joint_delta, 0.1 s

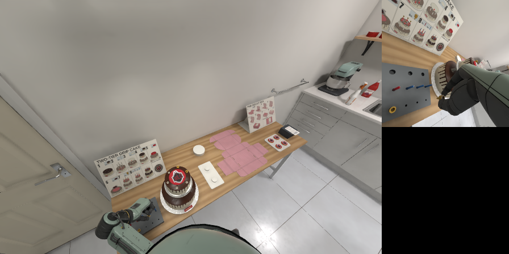R joints -75 0 102 -41 -107 61, 292 304 942, -4 -33 -94, 100 -4 -2, 2, tips 20 40 149, 22 70 150, 8 53 83, -13 50 74. Torso joints 829. Base. Head 13 42. Camera 111 19 1816, 72 17 -67, 22 -97 0

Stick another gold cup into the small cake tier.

R561486587488486391498t500505498i501496499m500500500r500500501 B500500500 E500500
